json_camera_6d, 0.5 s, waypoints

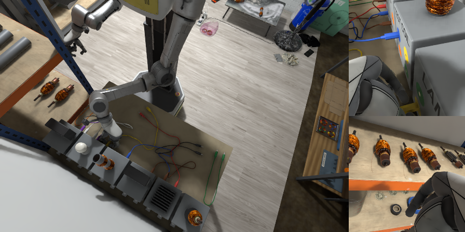R -578 -369 1061, 1 56 83, -89 38 -24, 13, tips 16 30 122, 18 72 124, 7 47 80, -11 44 71. L -332 142 881, -46 64 62, -85 -52 -10, 8, tips 17 -34 122, 18 -67 123, 7 -48 69, -11 -47 61. Base. Camera 1720, 8 -39 -92
{"right": {"position": [-0.578, -0.369, 1.061], "rotation": [0.447, 0.739, -0.504, -0.895, 0.376, -0.241], "gripper": 0.013, "thumb": [0.016, 0.030, 0.122], "index": [0.018, 0.072, 0.124], "middle": [0.007, 0.047, 0.080], "ring": [-0.011, 0.044, 0.071]}, "left": {"position": [-0.332, 0.142, 0.881], "rotation": [-0.253, 0.571, -0.781, -0.850, -0.517, -0.103], "gripper": 0.008, "thumb": [0.017, -0.034, 0.122], "index": [0.018, -0.067, 0.123], "middle": [0.007, -0.048, 0.069], "ring": [-0.011, -0.047, 0.061]}, "base": [0.000, 0.000, 0.000]}

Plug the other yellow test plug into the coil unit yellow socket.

{"right": {"position": [-0.578, -0.369, 1.061], "rotation": [0.447, 0.739, -0.504, -0.895, 0.375, -0.242], "gripper": 0.014, "thumb": [0.017, 0.029, 0.122], "index": [0.018, 0.072, 0.124], "middle": [0.007, 0.047, 0.079], "ring": [-0.011, 0.044, 0.070]}, "left": {"position": [-0.281, 0.069, 0.845], "rotation": [-0.454, 0.457, -0.765, -0.742, -0.669, 0.041], "gripper": 0.013, "thumb": [0.016, -0.031, 0.122], "index": [0.018, -0.071, 0.123], "middle": [0.007, -0.047, 0.080], "ring": [-0.011, -0.044, 0.071]}, "base": [0.000, 0.000, 0.000]}
